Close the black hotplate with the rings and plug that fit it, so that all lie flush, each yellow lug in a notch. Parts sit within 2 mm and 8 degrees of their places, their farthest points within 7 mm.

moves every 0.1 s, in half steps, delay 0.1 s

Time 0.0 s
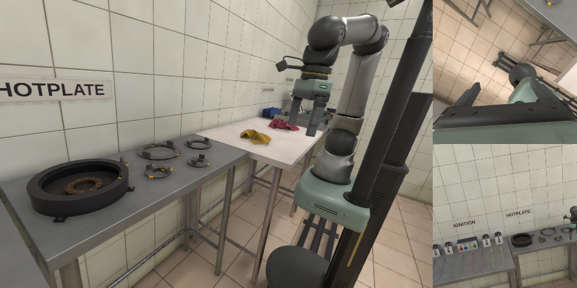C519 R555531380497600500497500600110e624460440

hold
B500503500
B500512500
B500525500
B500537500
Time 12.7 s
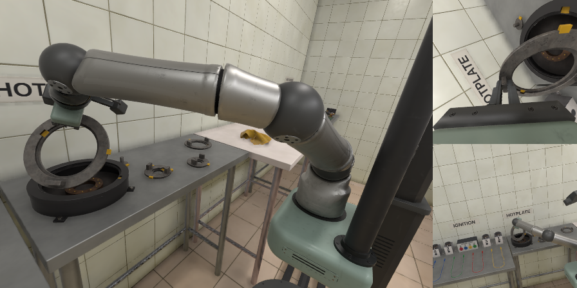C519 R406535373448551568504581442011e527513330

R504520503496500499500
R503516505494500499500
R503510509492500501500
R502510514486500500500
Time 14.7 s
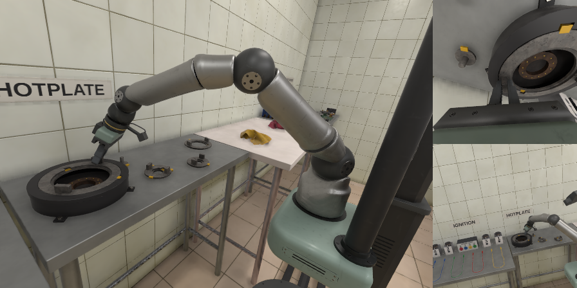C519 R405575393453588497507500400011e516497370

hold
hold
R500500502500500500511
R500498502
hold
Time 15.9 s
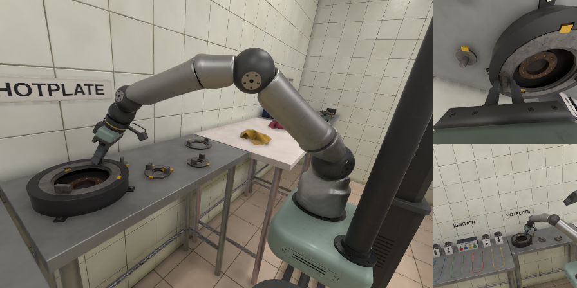C519 R405575394453588496507500400022e516497370

R520460512500502500500
R536456529500504500500
R549462547500508498500
R559472571500518498500
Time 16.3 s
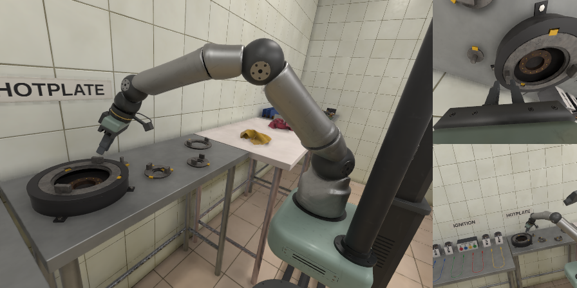C519 R410566397453588497506500400022e521491371

R568484585500526498508e535464506
R573494592498530498500e533470506
R573498594500532500500
R572500598500532500500
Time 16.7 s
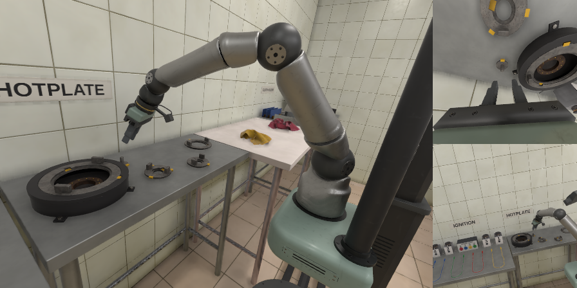C519 R425562414454589505488499401030e529482373

R575500596500530500500
R575500596500530500500
R575500594498532498500e514488513
R573502594499532496500e507494509
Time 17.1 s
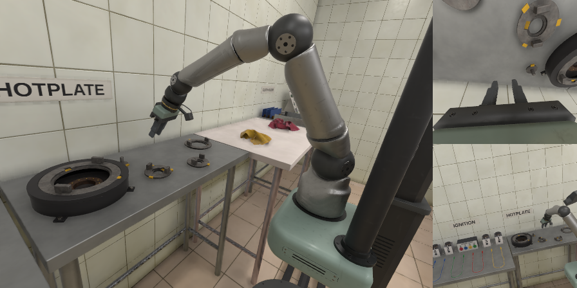C519 R439562433455588514468499405030e536476378

R573502594500532498500e506494513
R575502596502532498500e504496515
R573506596502530498500e497500518
R560518588502526500500
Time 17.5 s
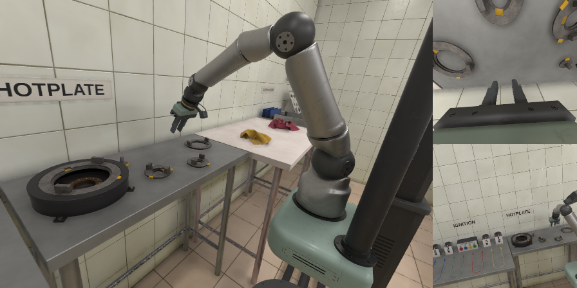C519 R458562457462589526443499418030e537475381

R547528577502522500500
R532542562502514500500
R514552545502508500500
R503544529
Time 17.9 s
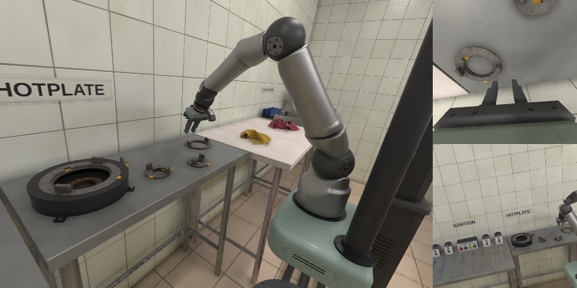C519 R469569474466588532431500428030e534477388

R498530514
R497516506
hold
hold
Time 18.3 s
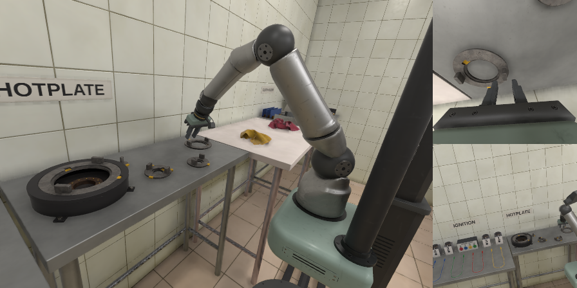C519 R469576478467588533429500429030e531480392

hold
R497512504
R495526507
R493536507
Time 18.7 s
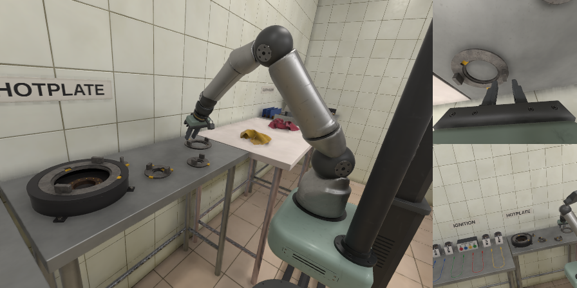C519 R469578479467588533429500429030e530480393

R495536503500500500488e482516511
R498528502
R500518500
R500508500
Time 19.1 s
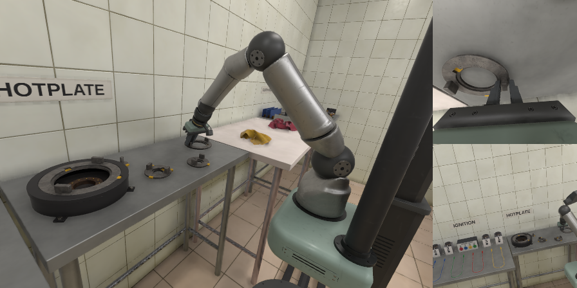C519 R468585480467588533429500429018e527483395

hold
hold
R500504500500500500482
hold
hold
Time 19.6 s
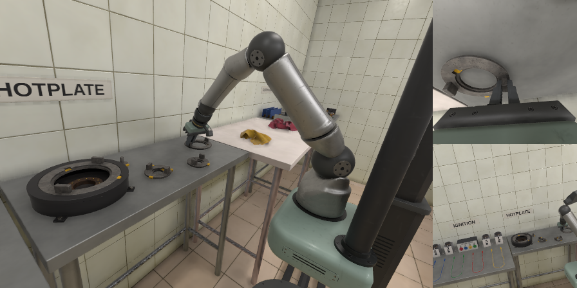C519 R468585480466588533429500429010e527483396

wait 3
R500494500
R500482500
R500474502
R500474502
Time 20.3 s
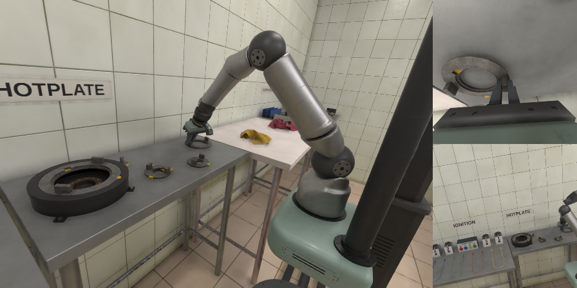C519 R468583480466588533429499429011e527483396

R500480500
hold
hold
hold
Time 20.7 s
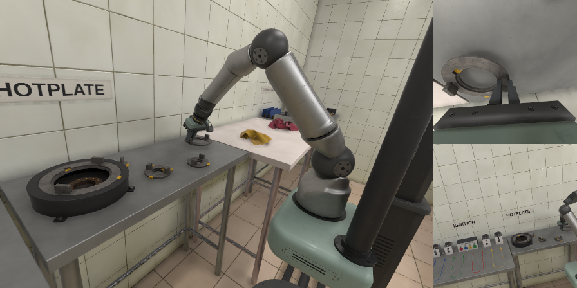C519 R468580480466588533429499429011e528482394

R502496500502500498500
R502494500
R500484500
R498468498
R496450489
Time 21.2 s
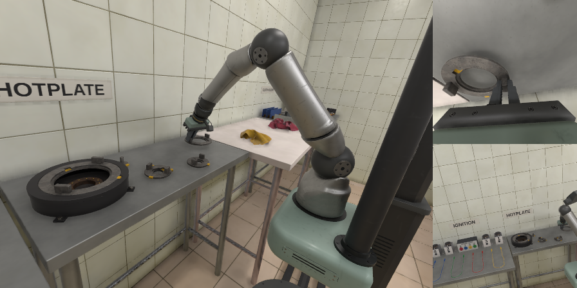C519 R468579480467588533429500429011e529481394

R489440480
R477440459502496498500e512490457
R464448437502494498500e511494449
R452464412502492500500e508498443
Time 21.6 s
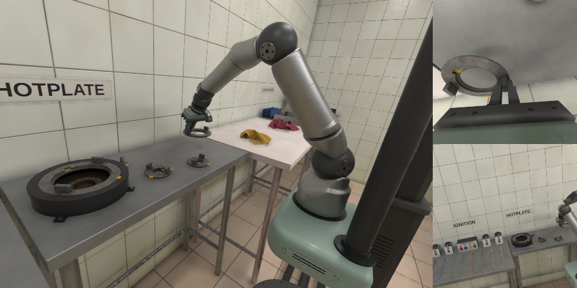C519 R465567475467588533430500429011e532479387

R445480399502492500500e504502442
R442492392502490498500e500508443
R442498392502488498500e497514445
R442498392500490500500e495516446
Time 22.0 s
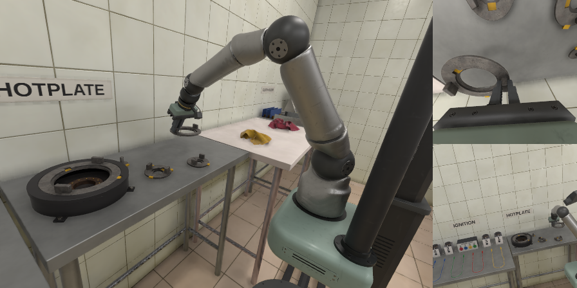C519 R453562453465588531435501424011e533479375

R442498392500490500500e495518446
R442498392502488500500e493522448
R440498392502488500500e493524450
R442498392502490498500e490526454
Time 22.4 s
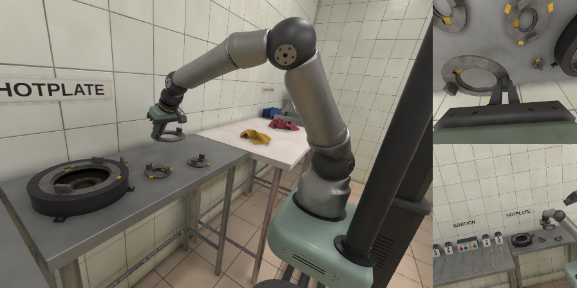C519 R440562429462588528441500419011e532483363

R442498390502490498500e489530456
R442498390502488500500e487534457
R442496392502488500500e485536461
R442496392502490500500e482538464
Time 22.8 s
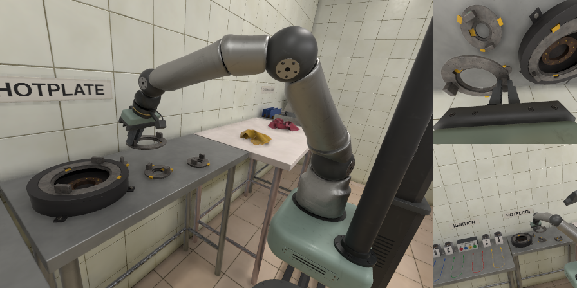C519 R426563405460588525448500415011e529490353

R442498392502490500500e479542468
R442498392502490500500e477546472
R441498394500490500500e472550477
R444504403500492500500e468554484
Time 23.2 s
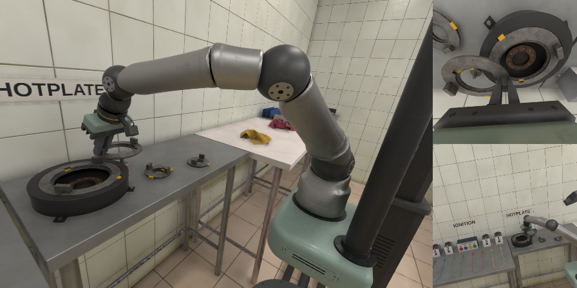C519 R415563384459588522453501411011e525499346

R450512414502494500500e467556490
R464522437e475548492
R476526461e483538495
R489524484
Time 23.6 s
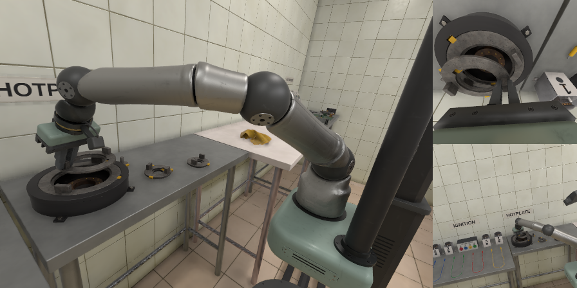C519 R402566361458588520458500409011e517511344

R497520495
hold
R502500500
hold
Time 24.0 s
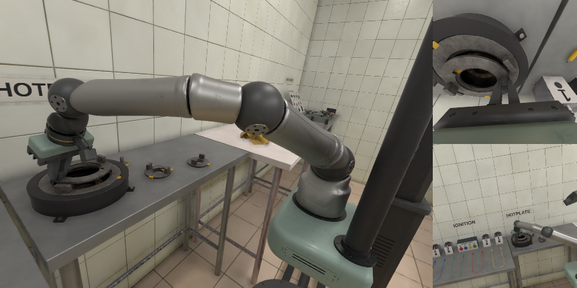C519 R400571359457588520458500409011e516514343

hold
R502504500
R502510500
R502512500
R502510502502502500500
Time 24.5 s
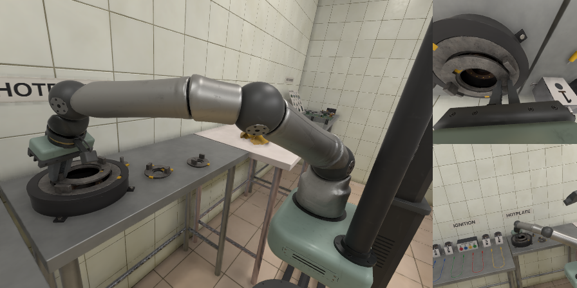C519 R400572359457588520458500409011e516514343

R502510502
R502508500
R500506500
R500506500
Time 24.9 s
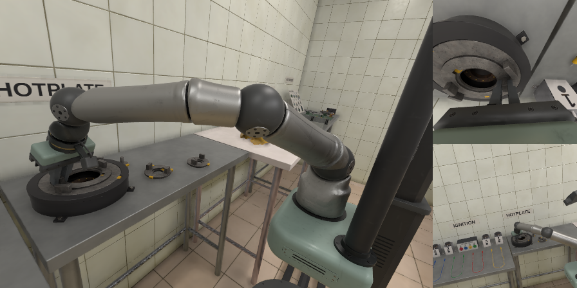C519 R401575359457588520457500410011e516515342

hold
hold
hold
R500500502500500500511
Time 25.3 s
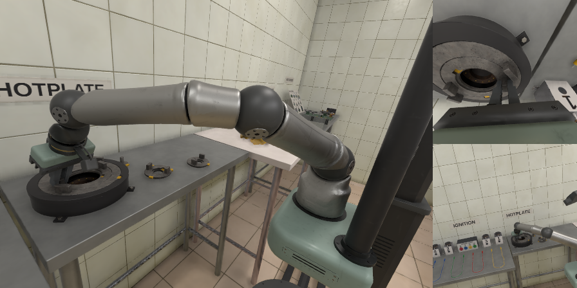C519 R400576359457588520458500409011e516516342

R500498502
hold
hold
hold
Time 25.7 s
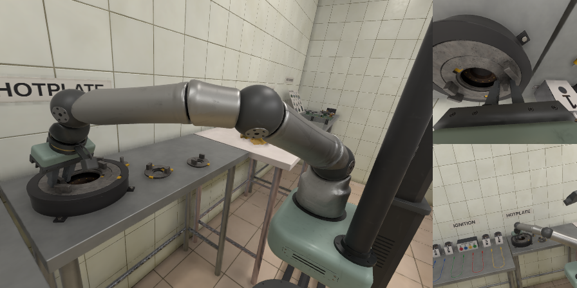C519 R400575360457588520458500409022e516516342

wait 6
R502492498
R506480499
R514466500
R522456504498502502500
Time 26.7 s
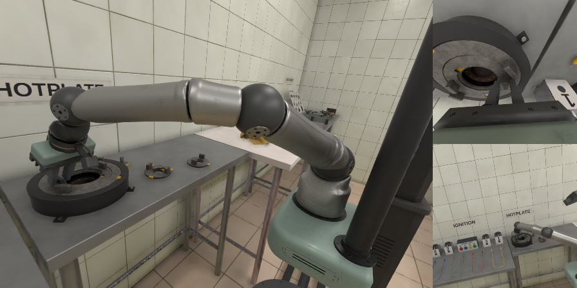C519 R401574359457588520457500409022e516514342

R540456517493514503500
R557462534487528506500e547448484
R565472544476544510500e554446483
R567484548467558515508e553450487
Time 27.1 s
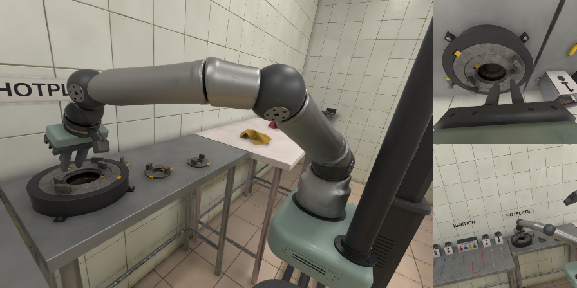C519 R409564363457588520448494415022e524505340

R564494550463564516500e548456492
R562498549461564515500e543462495
R562500549461566514500
R562500549461566512500
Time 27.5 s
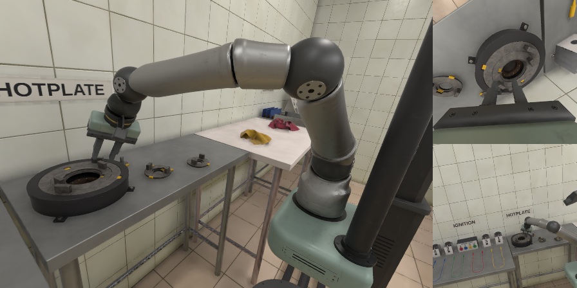C519 R424562374455588516419467453030e535494338

R560500549461564512500
R562500551461566512500
R564500552464568510500e529482497
R564500552466568508500e526488492
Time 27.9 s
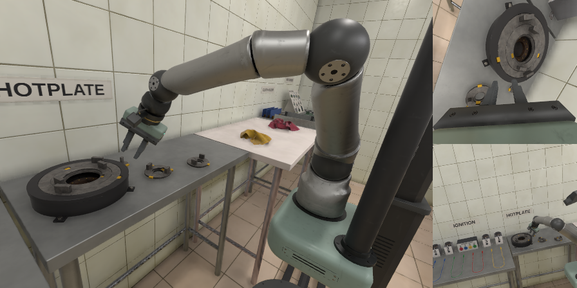C519 R438562386453588513413452510030e544487339

R564502554466568508500e524492492
R564500554468570509500
R566500554468570509500
R566500554468570509500
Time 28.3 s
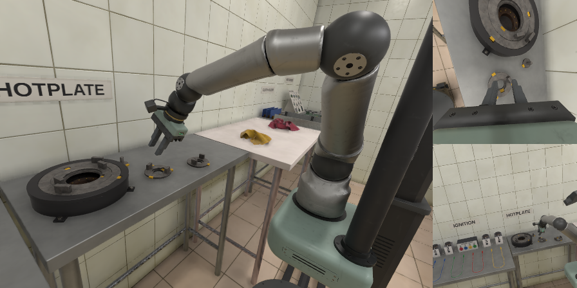C519 R452562397454588514437457564030e549485338

R565500556470570509500
R564502552470570509500
R564504554468570511500
R561508555469568513500e494504497
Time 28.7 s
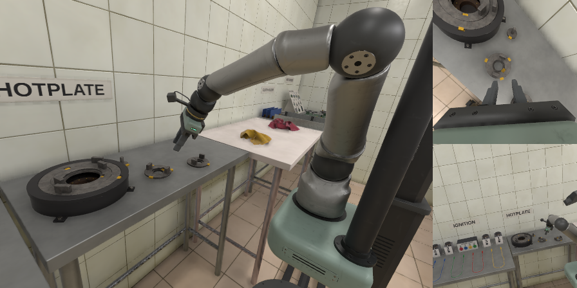C519 R467562409456588517484474595030e552484336

R556516552474558512500
R546526549476548508500
R531540544483532505500
R517552533491518503500
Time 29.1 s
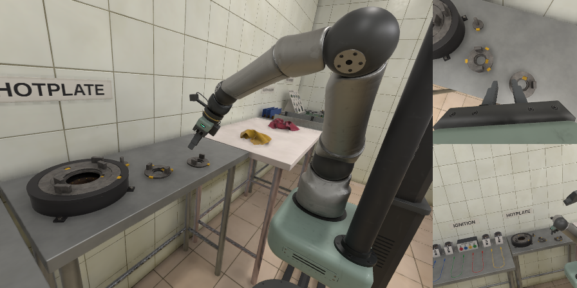C519 R480566421456588518530496595030e550483338

R504546521498510502500
R498532510
R497516504
hold
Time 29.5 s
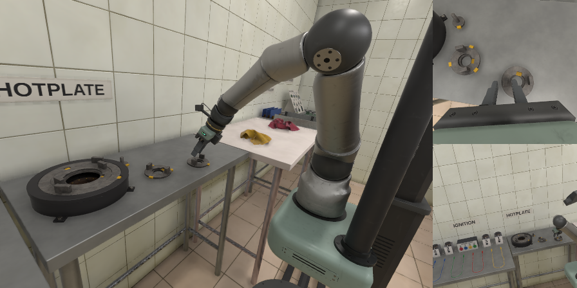C519 R481575426456588518539500592030e545483344

hold
hold
hold
R496514501
R493528503
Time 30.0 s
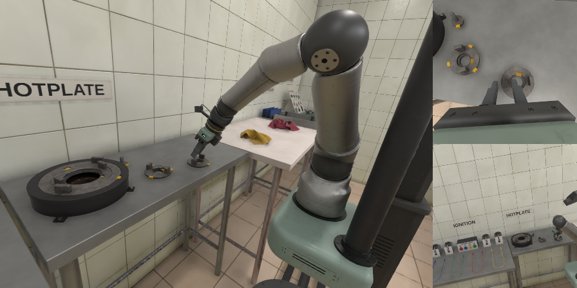C519 R481576426456588518539500592030e544483344

R493532503
R496530501500500500488e479514504
R498526500e481512503
R500518500e487508502
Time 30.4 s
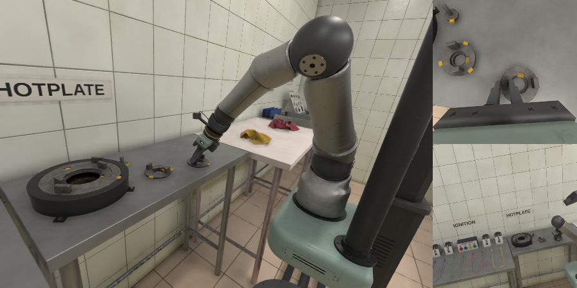C519 R480583427457588518538500592018e540485346

R500508500
R500504500
hold
R500500500500500500482
hold
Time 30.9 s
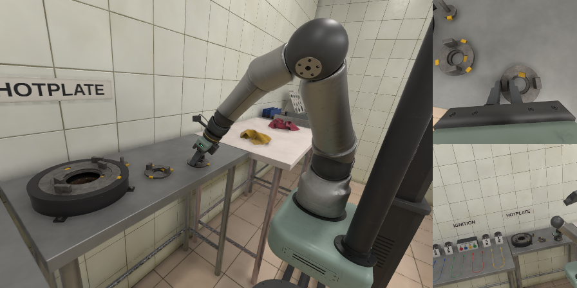C519 R480585427456588518538500592018e538486346

hold
hold
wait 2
R500492500
R500482500
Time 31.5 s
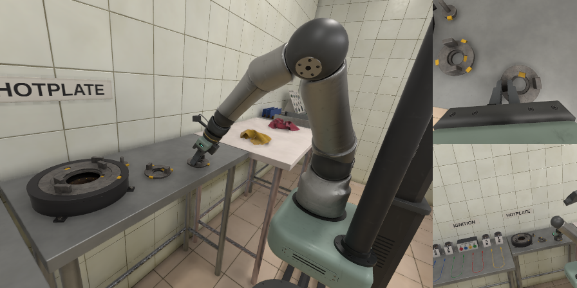C519 R480585427457588518538500592011e538486346

R500466500
R496454497500498500500
R490438490500496500500
R481430482502494500500e528496477
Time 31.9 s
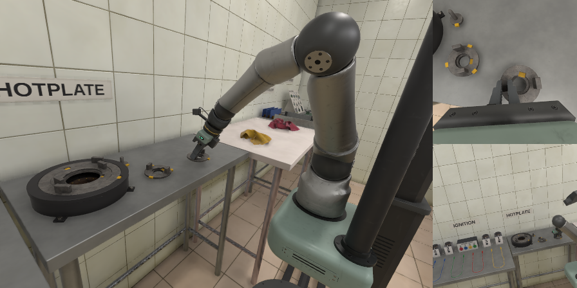C519 R479577426457588517538501593011e542484345

R467434468502490500500e521504473
R453448457500486500500e514506480
R440464447500484500500e505510485
R428478435502482500500
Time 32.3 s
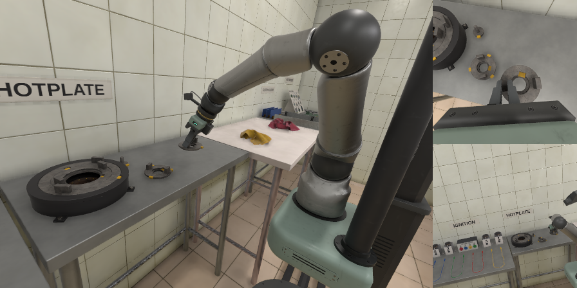C519 R471564418455588513530501595011e547484341

R416490424502478500500
R411496419500476502500
R407498419500476502500e471526491
R407496417502476502500e466534488
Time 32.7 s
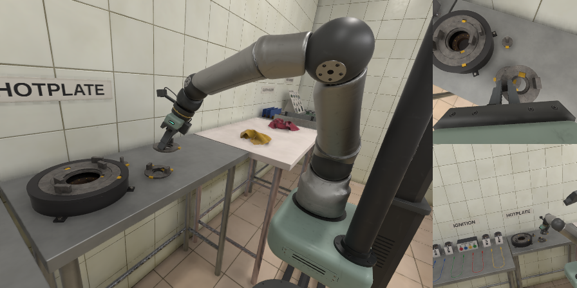C519 R452562401454588506513501599011e544487338

R407498419502478500500
R409498419500478500500
R407498419500476502500
R407498419502476502500e452542506
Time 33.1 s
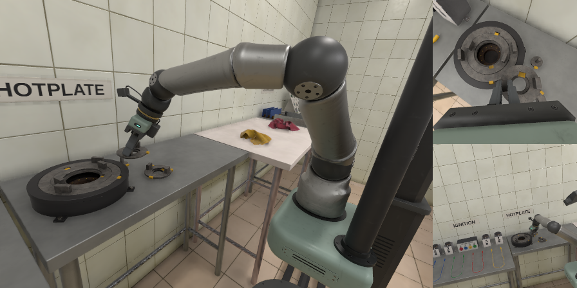C519 R431563383454589497495501600011e535495337

R412502424502482502500e451550504
R421508431500486502500e454550506
R440518451e462542506
R459528468
